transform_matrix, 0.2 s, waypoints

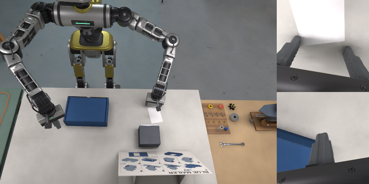R 616 -104 186, 23 13 -97, 48 -88 0, 0. L 417 423 12, 0 0 -100, -17 -98 0, 79. Base. Camera 944 202 1176, -47 10 -88, 3 100 9
right matrix: 0.849 0.477 0.227 0.616 0.460 -0.879 0.126 -0.104 0.259 -0.003 -0.966 0.186; gripper: 0.000
left matrix: 0.985 -0.175 0.002 0.417 -0.175 -0.985 0.004 0.423 0.001 -0.004 -1.000 0.012; gripper: 0.079
base: 0.000 0.000 0.000

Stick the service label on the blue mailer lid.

right matrix: 0.849 0.477 0.226 0.617 0.460 -0.879 0.125 -0.103 0.259 -0.002 -0.966 0.186
left matrix: 0.945 -0.327 0.002 0.420 -0.327 -0.945 0.004 0.439 0.001 -0.004 -1.000 0.009; gripper: 0.080
